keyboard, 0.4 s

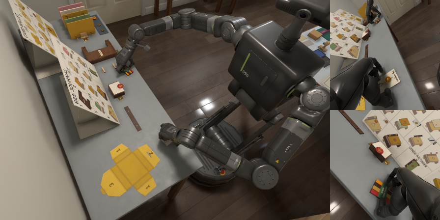R -141 929 853, 2 100 1, -68 2 -73, 30, tips 16 16 107, 16 78 108, 6 43 74, -10 40 66, -22 39 60. L 104 928 436, 1 100 -1, 67 -1 -75, 30, tips 16 -16 107, 16 -78 108, 6 -43 74, -10 -40 66, -21 -39 60. Base. Camera 1738, 7 84 54, 100 -9 0

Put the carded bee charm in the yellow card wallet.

R> f10 L> d1 f10
